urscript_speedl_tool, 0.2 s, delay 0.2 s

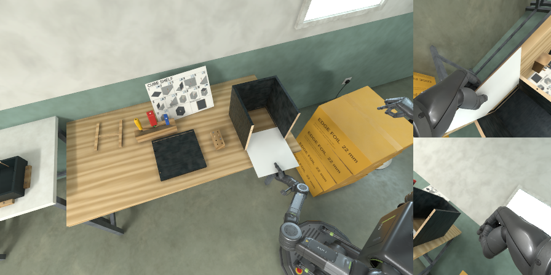R 837 852 665, -49 70 51, -49 -71 51, 0, tips 21 44 80, 18 48 125, 6 43 75, -10 40 66, -23 39 60. L 407 1259 546, -31 -19 93, 28 -95 -11, 0, tips 15 -41 124, 20 -55 125, 3 -51 124, -13 -48 120, -27 -50 108. Base. Camera 2033, -1 86 51, 100 2 0

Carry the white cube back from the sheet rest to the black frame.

speedl(in_tool([0.000, 0.000, 0.000, 0.00, 0.00, 0.00]), a=5) # right
rq_move(255) # right
set_thumb([0.000, 0.000, 0.000]) # right
set_index([0.000, 0.000, 0.000]) # right
set_middle([0.000, 0.000, 0.000]) # right
set_ring([0.000, 0.000, 0.000]) # right
set_little([0.000, 0.000, 0.000]) # right
speedl(in_tool([-0.001, -0.004, 0.010, 0.00, 0.00, 0.00]), a=5) # left
rq_move(255) # left
set_thumb([0.000, 0.000, 0.000]) # left
set_index([0.000, 0.000, 0.000]) # left
set_middle([0.000, 0.000, 0.000]) # left
set_ring([0.000, 0.000, 0.000]) # left
set_little([0.000, 0.000, 0.000]) # left
set_base([0.000, 0.000, 0.00])
